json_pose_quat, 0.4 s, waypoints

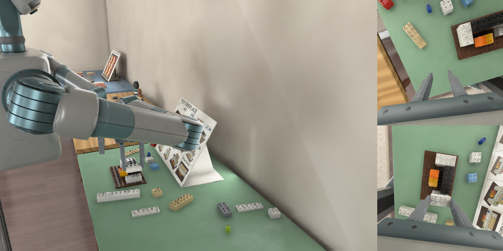R 416 140 76, 0 0 -100, 99 -17 0, 62. L 359 397 67, 0 0 -100, -30 -95 0, 47. Base. Camera 19 -996 675, 47 81 -34, 86 -50 0
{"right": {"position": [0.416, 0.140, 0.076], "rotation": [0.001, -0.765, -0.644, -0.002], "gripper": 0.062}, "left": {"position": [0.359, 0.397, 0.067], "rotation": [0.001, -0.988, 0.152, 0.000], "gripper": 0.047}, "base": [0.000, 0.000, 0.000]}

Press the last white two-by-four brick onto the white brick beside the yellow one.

{"right": {"position": [0.414, 0.141, 0.051], "gripper": 0.052}}
